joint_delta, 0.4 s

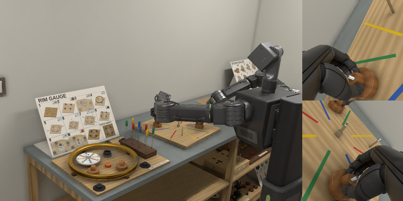R joints 102 38 -119 113 52 -47 71, 519 -78 57, -1 2 -100, 92 40 0, 17, tips 12 25 104, 19 54 105, 5 54 105, -9 36 47, -18 35 43. L joints 79 35 -86 78 63 -52 28, 658 140 57, 2 2 -100, -93 37 -1, 16, tips 13 -25 104, 20 -54 105, 5 -54 105, -9 -36 47, -18 -35 43. Torso joints 712. Base. Camera -761 1329 787, 74 -59 -31, -60 -79 7

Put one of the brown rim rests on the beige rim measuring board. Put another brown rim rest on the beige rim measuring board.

R500500500500501500500502t500499500i500502500m500502500r500499500l500500500 L500501500502500499501502t500501500i500499500m500499500r500500500l500500500 B500500500
